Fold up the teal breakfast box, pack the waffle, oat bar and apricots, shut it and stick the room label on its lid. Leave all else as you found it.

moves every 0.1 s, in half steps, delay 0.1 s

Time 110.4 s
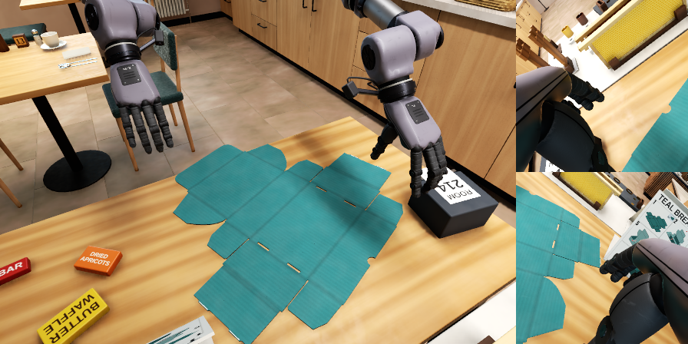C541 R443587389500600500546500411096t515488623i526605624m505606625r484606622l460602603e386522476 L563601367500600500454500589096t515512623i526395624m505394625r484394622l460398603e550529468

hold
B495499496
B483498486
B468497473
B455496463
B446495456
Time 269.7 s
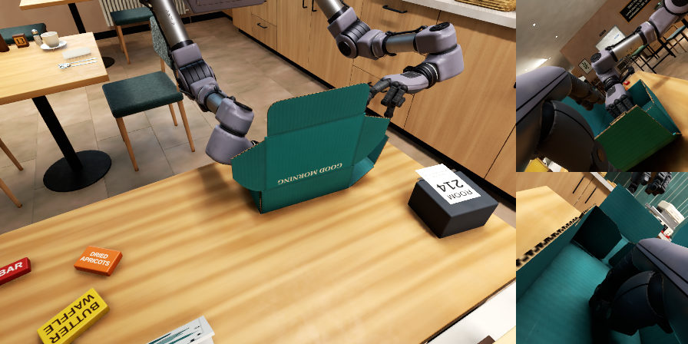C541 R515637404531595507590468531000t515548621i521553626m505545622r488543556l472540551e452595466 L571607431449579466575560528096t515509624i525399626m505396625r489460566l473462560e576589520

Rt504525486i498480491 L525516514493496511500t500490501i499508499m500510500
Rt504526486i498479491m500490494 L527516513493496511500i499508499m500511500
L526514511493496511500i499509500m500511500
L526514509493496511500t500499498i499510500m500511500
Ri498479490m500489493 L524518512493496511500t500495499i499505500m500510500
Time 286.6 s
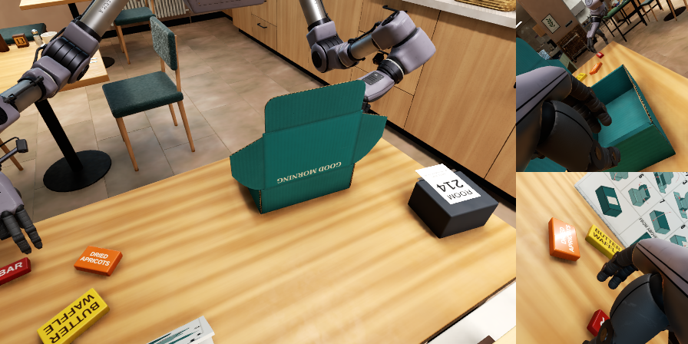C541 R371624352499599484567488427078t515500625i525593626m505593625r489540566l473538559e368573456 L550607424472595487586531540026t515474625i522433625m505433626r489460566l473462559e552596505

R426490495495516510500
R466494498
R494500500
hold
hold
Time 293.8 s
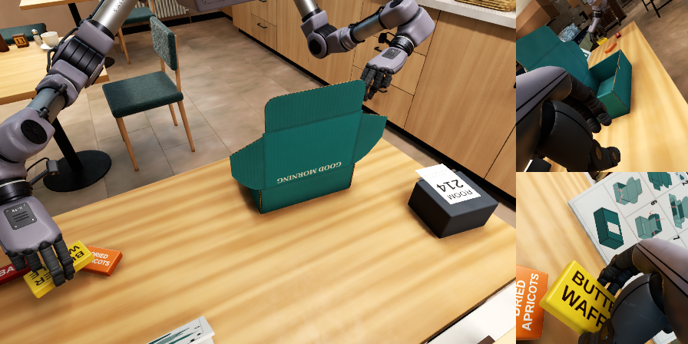C541 R401622333494597478576490435053t515512625i523579626m505579625r488542556l472539552e389568435 L572608460476595480572531562026t515474625i522433625m505433626r489460566l473462559e554596536

hold
hold
hold
hold
hold
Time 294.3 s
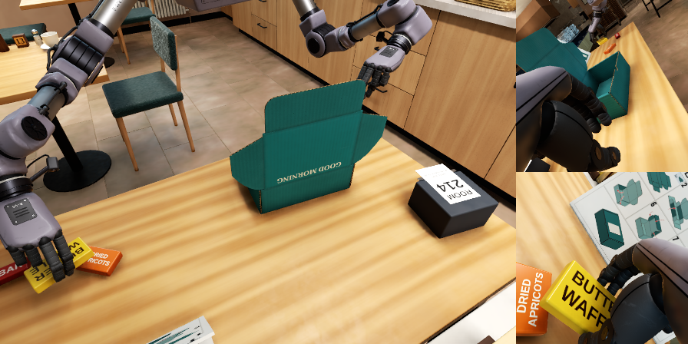C541 R401621333494597478576490436053t515512625i523579626m505579625r488542556l472539552e387568438 L572607461477595480572531562026t515474625i522433625m505433626r489460566l473462559e552596539

hold
R535474519506484500500
R569454542513470500500
R589454555515462500500
R593472562515460500500
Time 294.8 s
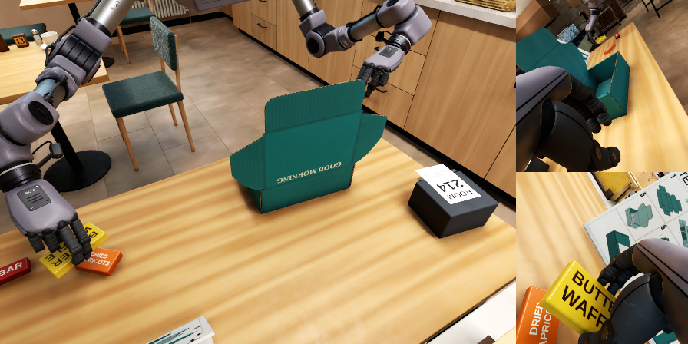C541 R411615339497598482584493446053t515512625i523579626m505579625r488542556l472539552e385568439 L572607461476595480572531562026t515474625i522433625m505433626r489460566l473462559e552596539

R594482570515460502500
R593486575516460504500
R592488577514460504500
R588490578512460505500
R587492583510462505500
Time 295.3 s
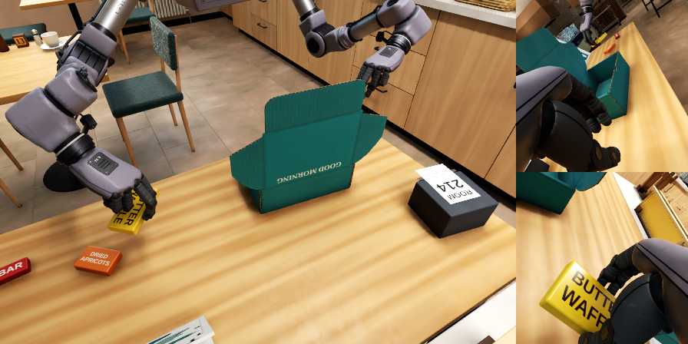C541 R435611359498600493598501479053t515512625i523579626m505579625r488542556l472539552e388572440 L572607461477595480572531562026t515474625i522433625m505433626r489460566l473462559e552596539

R588492585507462504500
R588492585507464504500
R587492583505466503500
R590490580501468502500
R594488579498470499500
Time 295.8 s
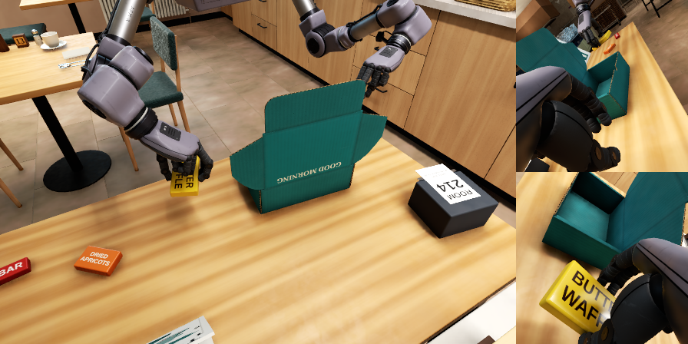C541 R458609381495600497599506512053t515512625i523579626m505579625r488542556l472539552e398581443 L572607461477595480572531562026t515474625i522433625m505433626r489460566l473462559e552596539

R598486571496476495500
R600486562494482493500
R603486553493486490500
R609486545494490487500
R613490536495494485500
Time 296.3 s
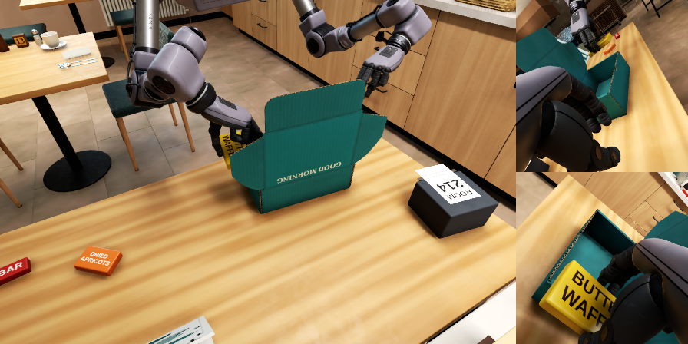C541 R485605398502600490595501530053t515512625i523579626m505579625r488542556l472539552e420594450 L572607461477595480572531562026t515474625i522433625m505433626r489460566l473462559e552596539

R614494525495498483500
R614500520495498483500
R613508517495498485500
R610528511496498487500
R594548508496500493500
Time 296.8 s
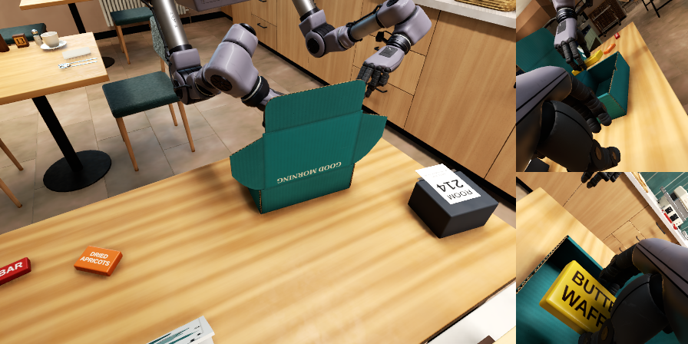C541 R516606404517598487594488533053t515512625i523579626m505579625r488542556l472539552e449597460 L572607461477595480572531562026t515474625i522433625m505433626r489460566l473462559e552596539

R556564504493500506500
R522572504491500517500
R502576501491500517500
R498576501493500512500
R498578501
